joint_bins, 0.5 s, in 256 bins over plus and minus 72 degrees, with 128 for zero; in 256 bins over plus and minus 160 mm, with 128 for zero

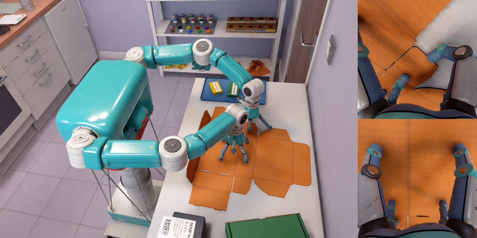R joints 91 13 -73 52 88 -88 -80, 541 1 12, 0 0 -100, -73 68 0, 126, tips 0 -73 123, 73 0 123, 0 73 123, -73 0 123. L joints 94 34 -95 58 -69 72 126, 593 160 0, 0 -9 -100, 2 100 -9, 44, tips 0 29 110, 97 0 108, 0 -28 111, -93 0 112. Torso joints 380. Base. Camera 592 -751 973, -25 66 -71, 96 24 -11

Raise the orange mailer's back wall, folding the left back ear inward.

128 128 128 129 128 128 128 238 128 128 128 128 128 128 128 128 127 128 128 128 123 136 139 132 139 124 120 74 128 127 128 128 128 128 128 128 128 127 128 128 128 128 128 128
